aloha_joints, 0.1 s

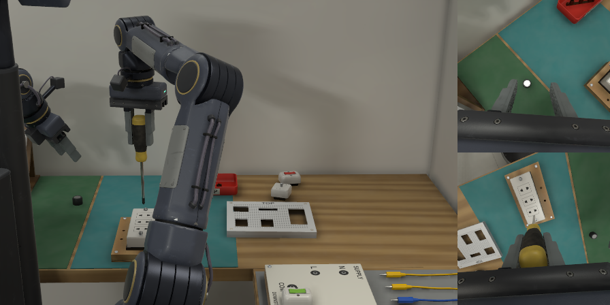R joints -27 36 24 66 -27 96 43, 444 19 224, 0 -1 -100, -10 100 -1, 29. L joints 57 15 64 103 153 -43 -14, 509 239 143, 49 -25 -84, -45 -89 0, 50. Torso joints 394. Base. Camera -839 -609 726, 89 30 -35, 32 -95 0
[0.992, 0.266, 1.120, 1.794, 2.671, -0.757, -0.238, 0.46, -0.465, 0.622, 0.411, 1.145, -0.477, 1.683, 0.747, 0.26, 0.394, 0.000, 0.000, 0.000]

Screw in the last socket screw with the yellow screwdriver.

[0.992, 0.266, 1.120, 1.794, 2.671, -0.756, -0.238, 0.46, -0.397, 0.607, 0.537, 1.196, -0.519, 1.696, 0.351, 0.00, 0.394, 0.000, 0.000, 0.000]
